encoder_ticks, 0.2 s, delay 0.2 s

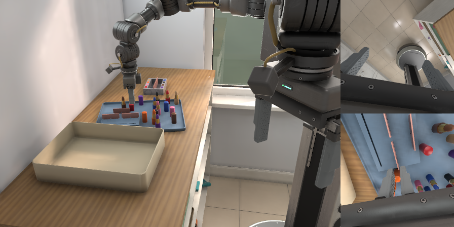R joints 92 57 -116 83 -66 4 -40, 508 -508 965, 0 0 -100, -39 -92 0, 13. L joints 132 35 -134 83 -78 35 128, 562 394 1259, 0 0 -100, 0 -100 0, 110. Torso joints 866. Base. Camera 868 658 1519, -37 -81 -46, -90 43 -3
3092,2696,726,2990,1300,2090,1589,13,3553,2445,521,2992,1161,2449,3510,110,866,0,0,2048

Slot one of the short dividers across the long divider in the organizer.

3011,2669,725,2937,1371,2079,1575,14,3553,2445,521,2992,1161,2449,3510,110,866,0,0,2048
